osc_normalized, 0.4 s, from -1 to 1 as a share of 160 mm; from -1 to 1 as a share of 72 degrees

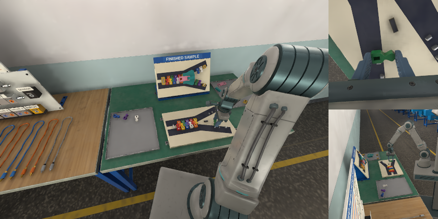R 493 -61 58, -1 0 -100, 100 9 -1, 43. Base. Head 12 49. Camera 0 166 669, 65 14 -75, 21 -98 0

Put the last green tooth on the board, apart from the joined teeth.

[-0.006, -0.002, -0.051, 0.000, 0.000, 0.000, 0.39, 0.000, 0.000, 0.000, 0.000, 0.000]
